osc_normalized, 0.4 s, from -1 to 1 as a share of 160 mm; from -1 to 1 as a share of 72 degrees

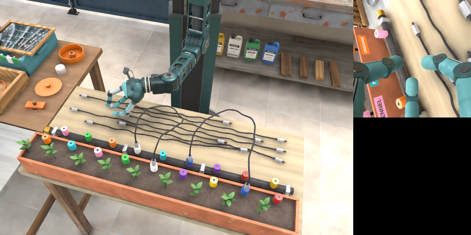R 345 -325 103, 16 -74 -65, 1 66 -75, 29, tips 0 -23 152, 20 11 152, -20 12 152. Base. Camera 1106 -78 982, -63 0 -78, 0 100 0

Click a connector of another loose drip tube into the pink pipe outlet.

[-0.014, -0.196, -0.213, -0.012, 0.075, 0.023, 0.60, 0.000, 0.000, 0.000, 0.000, 0.000, 0.000, 0.000, 0.000, 0.000, 0.000, 0.000, 0.000]
